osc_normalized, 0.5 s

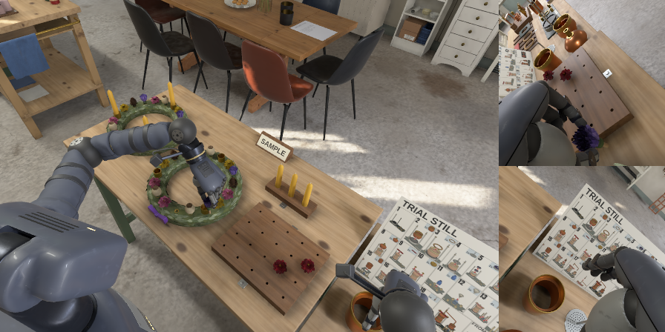R 470 -363 216, 0 0 -100, 100 0 0, 96, tips 15 -12 123, 21 106 124, 4 106 125, -13 107 122, -28 104 102. L 450 135 132, 0 -1 -100, 8 100 -1, 15, tips 15 -26 124, 15 -67 125, 7 -45 63, -10 -42 56, -22 -41 51. Base. Camera 104 -287 869, 53 42 -73, 65 -76 4

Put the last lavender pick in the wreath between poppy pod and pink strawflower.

[0.000, 0.000, 0.000, 0.000, 0.000, 0.000, -1.00, 0.000, 0.000, 0.000, 0.000, 0.000, 0.000, 0.000, 0.000, 0.000, 0.000, 0.000, 0.000, 0.000, 0.000, 0.000, -0.214, 0.623, -0.030, 0.007, 0.007, -0.086, 0.99, 0.000, 0.000, 0.000, 0.000, 0.000, 0.000, 0.000, 0.000, 0.000, 0.000, 0.000, 0.000, 0.000, 0.000, 0.000, 0.000, 0.000, 0.000]
